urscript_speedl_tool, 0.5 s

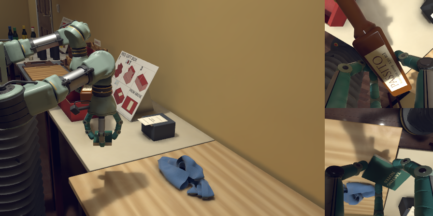R -168 468 922, 0 100 0, -12 0 99, 59, tips 0 -34 145, 34 20 146, -34 19 146. L -303 430 1279, 10 99 2, 99 -10 13, 37, tips 0 42 146, 6 -17 140, -6 -17 140. Base. Camera 635, 2 36 93, 100 -5 0

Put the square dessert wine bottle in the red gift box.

speedl(in_tool([0.001, 0.003, -0.002, 0.00, 0.00, 0.00]), a=5) # right
rq_move(177) # right
set_thumb([0.000, 0.000, 0.000]) # right
set_index([0.000, 0.000, 0.000]) # right
set_middle([0.000, 0.000, 0.000]) # right
speedl(in_tool([0.003, -0.001, 0.000, 0.00, 0.00, 0.00]), a=5) # left
rq_move(216) # left
set_thumb([0.000, 0.000, 0.000]) # left
set_index([0.000, 0.000, 0.000]) # left
set_middle([0.000, 0.000, 0.000]) # left
set_base([-0.237, 0.163, 0.508])
